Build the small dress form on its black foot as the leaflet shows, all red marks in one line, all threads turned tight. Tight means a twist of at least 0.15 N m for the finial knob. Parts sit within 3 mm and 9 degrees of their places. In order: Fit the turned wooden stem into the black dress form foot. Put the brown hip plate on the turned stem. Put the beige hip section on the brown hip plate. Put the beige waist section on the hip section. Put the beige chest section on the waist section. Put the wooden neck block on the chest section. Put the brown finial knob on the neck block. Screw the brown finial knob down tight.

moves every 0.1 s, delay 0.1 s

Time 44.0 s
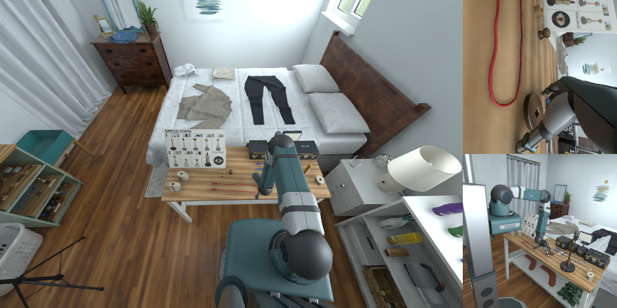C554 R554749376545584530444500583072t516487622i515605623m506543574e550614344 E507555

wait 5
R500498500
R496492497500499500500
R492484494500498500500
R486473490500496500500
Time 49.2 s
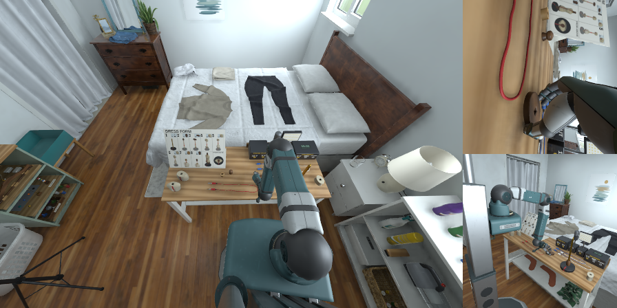C554 R555748376550572547436494577054t515512625i521582626m504579625e549621343 E507555

hold
R500500500501499499500
hold
hold
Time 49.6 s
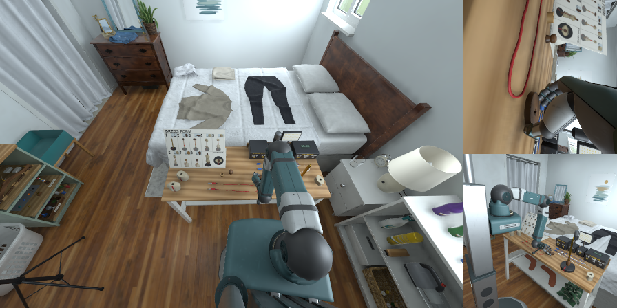C554 R555748375551569550435494575053t515512624i522582625m504579625e549623343 E507555

R501488501498502502500
R503473501495504505500
R511458500494507506500
R521449499495510506500
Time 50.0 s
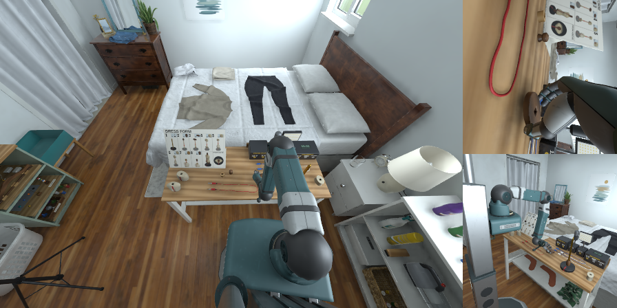C554 R556741375550574545438494578053t515512624i522582625m504579625e550616344 E507555

R529444498497510504500
R533443496499509501500
R535443495500509500500
R535443494500509500500t502506500
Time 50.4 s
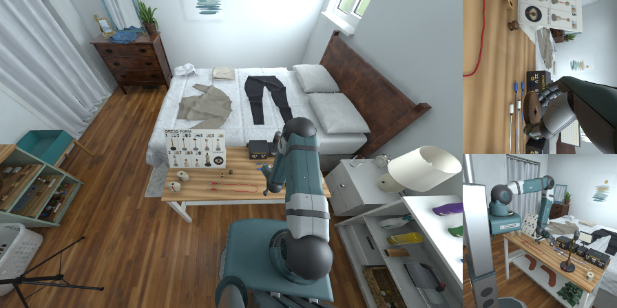C554 R567717374552578536449494586053t515512624i522582625m504579625e557590340 E507555

R534442493500508499500
R534442492500508499500
R534443491500508500500
R535444491500509500500
